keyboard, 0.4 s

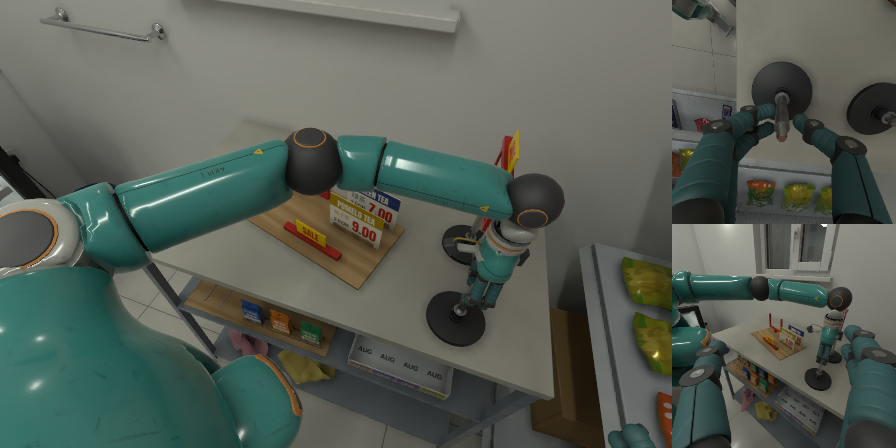R 165 316 16, -26 7 96, 96 -8 27, 126, tips 0 -75 146, 12 74 147, -12 74 147. L 257 545 310, 0 100 1, 23 -1 97, 19, tips 0 18 146, 12 -17 147, -12 -18 147. Base. Camera 1487, 1 76 65, 100 -1 0

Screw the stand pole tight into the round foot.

L> a2 s1 i1 q44 l1 x1
